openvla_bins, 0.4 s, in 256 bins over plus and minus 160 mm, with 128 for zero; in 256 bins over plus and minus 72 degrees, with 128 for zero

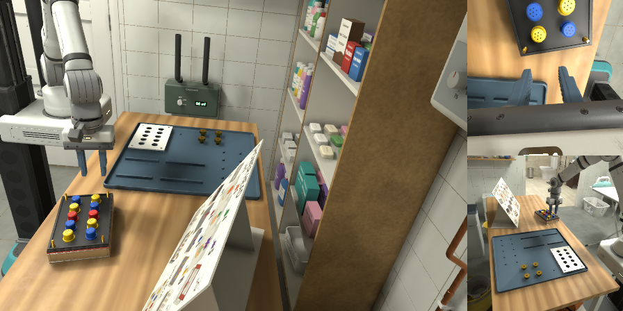R -358 39 875, -9 87 49, -98 0 -19, 36. Base. Camera 614, 10 -86 -50

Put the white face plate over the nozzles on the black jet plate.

136 91 191 128 131 130 83 128 128 128
